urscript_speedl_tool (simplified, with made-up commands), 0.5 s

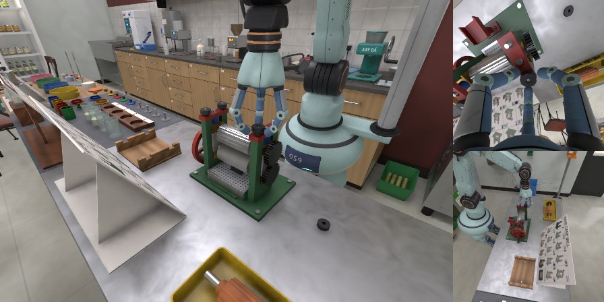R 65 195 419, 0 100 0, -18 0 -98, 35, tips 0 -25 147, 22 13 147, -23 13 146. Base. Camera 424, -1 52 85, 100 1 0

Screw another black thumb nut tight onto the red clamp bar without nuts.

speedl(in_tool([0.000, 0.000, 0.000, 0.00, 0.00, -2.25]), a=5)
rq_move(192)
set_thumb([0.000, 0.000, 0.000])
set_index([0.000, 0.000, 0.000])
set_middle([0.000, 0.000, 0.000])
set_base([0.000, 0.000, 0.000])
